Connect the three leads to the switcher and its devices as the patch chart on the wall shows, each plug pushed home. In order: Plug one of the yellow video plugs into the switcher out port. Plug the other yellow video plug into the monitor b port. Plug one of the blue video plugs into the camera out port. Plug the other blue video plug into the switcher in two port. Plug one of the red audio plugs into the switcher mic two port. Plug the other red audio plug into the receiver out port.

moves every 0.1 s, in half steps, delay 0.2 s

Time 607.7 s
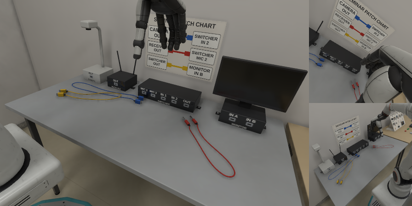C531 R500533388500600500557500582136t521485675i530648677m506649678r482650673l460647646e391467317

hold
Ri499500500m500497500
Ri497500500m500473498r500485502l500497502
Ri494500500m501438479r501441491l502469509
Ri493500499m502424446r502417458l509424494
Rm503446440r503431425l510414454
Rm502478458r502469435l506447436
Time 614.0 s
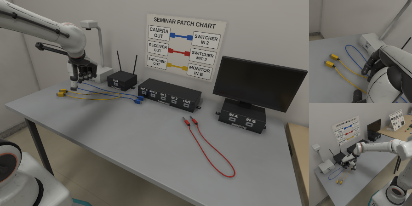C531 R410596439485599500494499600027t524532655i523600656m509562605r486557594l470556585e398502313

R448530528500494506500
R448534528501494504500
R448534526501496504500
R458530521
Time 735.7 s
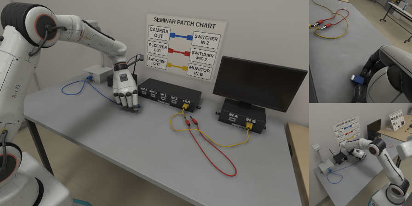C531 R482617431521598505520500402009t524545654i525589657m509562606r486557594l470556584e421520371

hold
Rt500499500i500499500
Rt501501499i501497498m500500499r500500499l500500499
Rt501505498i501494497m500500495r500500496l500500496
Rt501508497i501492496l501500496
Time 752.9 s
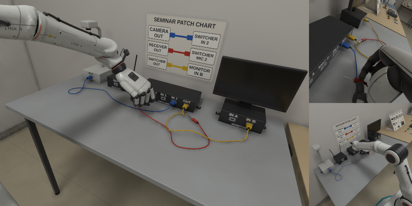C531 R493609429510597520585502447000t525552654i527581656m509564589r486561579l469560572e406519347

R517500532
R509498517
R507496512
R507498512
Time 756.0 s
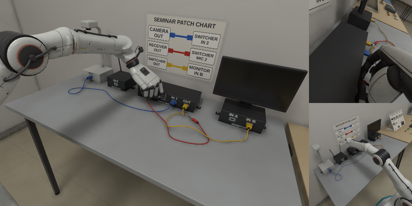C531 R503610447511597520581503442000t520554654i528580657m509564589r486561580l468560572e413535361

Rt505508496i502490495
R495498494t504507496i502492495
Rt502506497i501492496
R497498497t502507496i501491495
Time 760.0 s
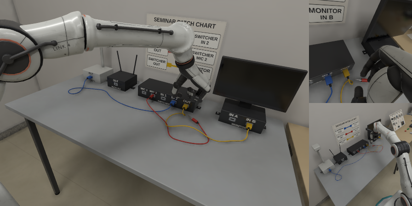C531 R542592407482596519595512530015t524541654i524593657m509562605r486557594l470555585e433527331

R555564454505474483500
R532546470502482486500
R513522485
hold
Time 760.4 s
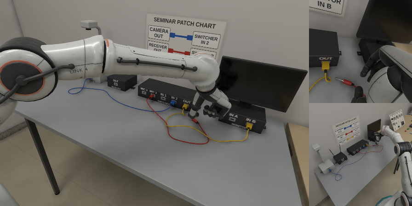C531 R556606397489598518586500551015t524541654i524593657m509562605r486557594l470555585e441533326

hold
hold
hold
hold
R498498501
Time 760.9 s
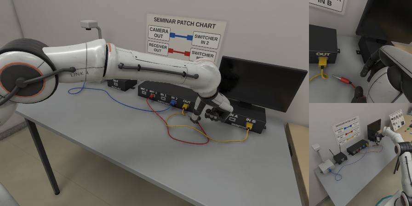C531 R556606397490598518587500550015t524541654i524593657m509562605r486557594l470555585e441533326

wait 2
R498498499
hold
R495500503500498500500t500502501i500497500
R491512516500494500500t501504501i501495500
R487524530502492501500i501495500
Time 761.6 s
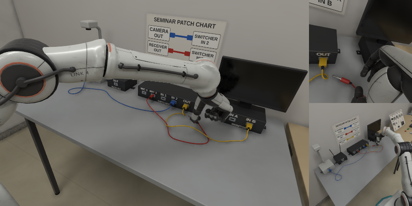C531 R556606397490598518586500550015t524541654i524593657m509562605r486557594l470555585e441533326

R483532537502490501500t500503500i500496500
R483532535500490500500t500500499i500498499
R489532522500494500500
R496530507i500498499
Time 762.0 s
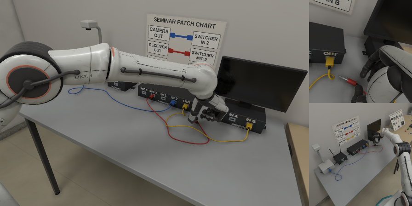C531 R554612403488598518583500556009t525545655i525588657m509562605r486557594l470555585e442536329

R498520499t500502499i500495499m500500498r500500498l500501498
Rt500501500i500499500m500500501r499500500l500501500
R499498498t500503499i500498499m500500499r500500499l500500499
Rt500501501i500502501m500500502r500500501l500500501
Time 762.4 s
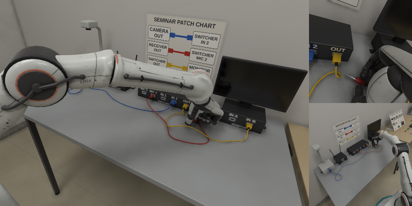C531 R553617405488598517582500557007t525545654i525585656m509562604r486557593l470556584e443537330

Rt500500501
hold
Rt500504500i500495500
hold
Rt500504500
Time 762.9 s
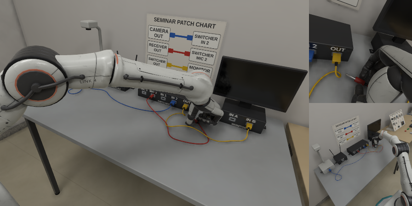C531 R553617405488598518582500557006t525547654i525587657m509561605r486557593l469556584e443537330

Rt500503500i501495500
Rt500499500i500498500
Rt500503498i501496498m500500497r500500497l501500498
Rt501506497i501493496m500499495r500500496l501501496
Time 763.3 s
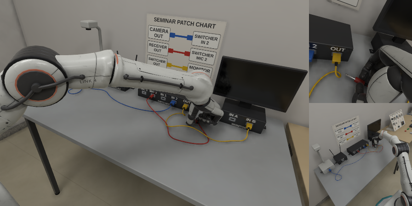C531 R553617405488598518582500557000t525550655i526581657m509561605r486557594l469556585e443537330

Rt501508497i501493496r500500496
Rt501509497i501492497m500500495r500500496l501501496
Rm500500495r500500496l501501497
Rr500501496l501501497
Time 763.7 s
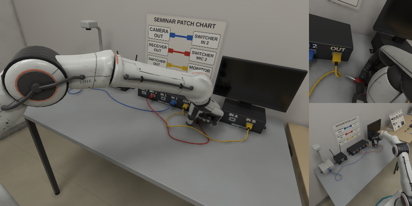C531 R553617405488598518582500557000t525551654i526580656m509561601r486557589l470557581e443537330

Rm500500496r500501496l500501497
R498492499m500500496r500501496l500500497
R498484499m500500496r500501496l500501497
R496464499501508502500m500501496r499501497l500501497
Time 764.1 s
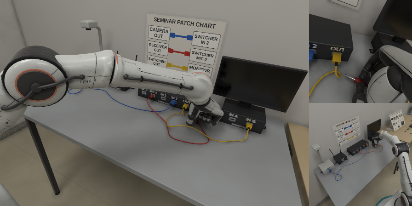C531 R553617405488598518582500557000t525551654i526580656m509561595r486558584l470558576e443537330

R492444498501522511500
R476430497501538519500m500502498r499502498l500501498
R452430500497548524500
R423438506494550527500
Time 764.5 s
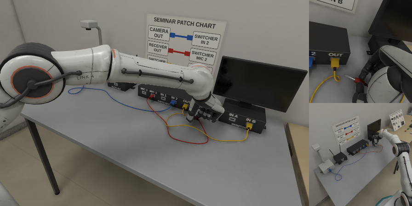C531 R551607405484596521590506543000t525552654i526580657m509562590r486559581l469559573e440533329

R397454515490548526500
R380470525487544523500
R372480531484534518500
R370490536485528514500
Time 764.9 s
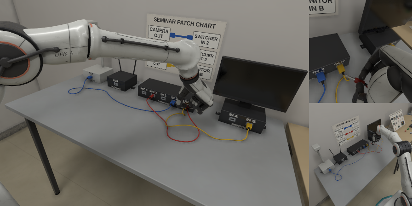C531 R530597408475593525597524507000t525552654i526580657m509563590r485560580l469560572e426522331

R369494540485522510500
R370498543486518506500
R369500547486516504500
R371504549487514502500
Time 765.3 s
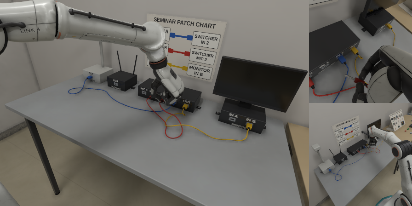C531 R506596415473594523595530488000t525552654i526580657m509563590r485560580l469560572e412514332

R374506550488510498500
R374508552489508495500
R372510558490508493500
R375514561493510489500
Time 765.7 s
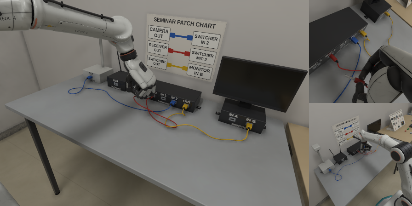C531 R479597425477596518593527476000t524552654i526580657m509563590r485560580l469560572e401511334

R375518563495510488500
R381522565499512483500
R385528572501514477500
R404534571503518476500
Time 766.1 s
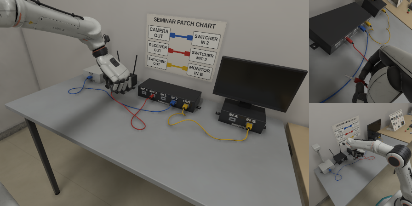C531 R451601440490598516593515466000t524552654i526580657m509563590r485560580l469560572e392512341

R436534560507520477500
R465526540507514483500
R486512519505506491500
R499500502
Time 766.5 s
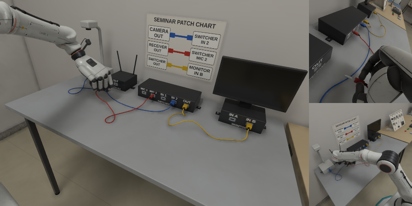C531 R437607452508598519589501454000t524552654i526580657m509563590r485560580l469560572e385519353

hold
hold
hold
hold
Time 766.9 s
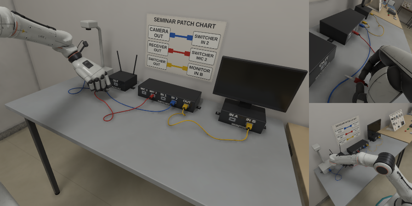C531 R436608454511597520588500453000t524552654i526580657m509563590r485560580l469560572e385519353

R503498497
hold
R501498496
hold
hold
